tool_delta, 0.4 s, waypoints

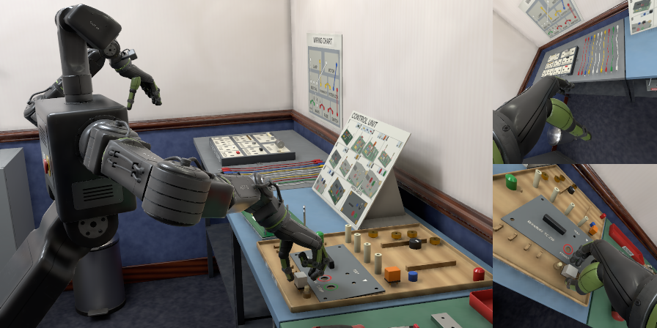R 94 537 1119, -2 100 -2, 98 2 21, 33, tips 15 23 124, 24 71 125, 6 71 125, -10 40 67, -21 39 59. L -351 257 1867, 0 100 0, -70 0 -71, 96, tips 15 12 123, 21 -106 124, 4 -106 125, -13 -107 122, -28 -104 102. Base. Camera 579, -1 25 97, 100 5 0

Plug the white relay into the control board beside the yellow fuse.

R501500505500500500495t500504500i500495500m500496500r500499499l499500500 L500500500 B500500500
